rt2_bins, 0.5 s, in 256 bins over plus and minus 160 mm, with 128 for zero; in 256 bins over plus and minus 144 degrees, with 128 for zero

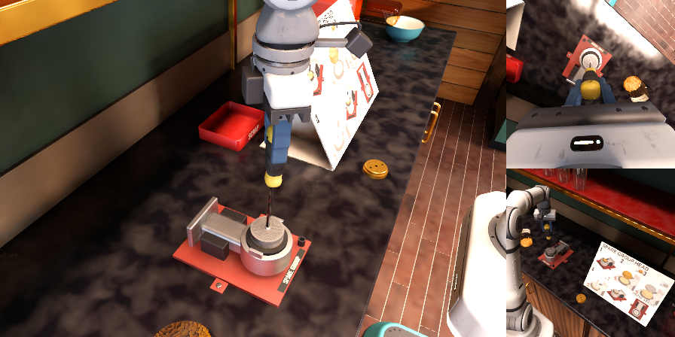R 484 246 1186, 1 -2 -100, -62 78 -2, 31. Base. Camera 319 640 1506, 34 -68 -65, -88 -47 2

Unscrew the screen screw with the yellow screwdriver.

0 126 128 128 127 129 183 254 128 128 128
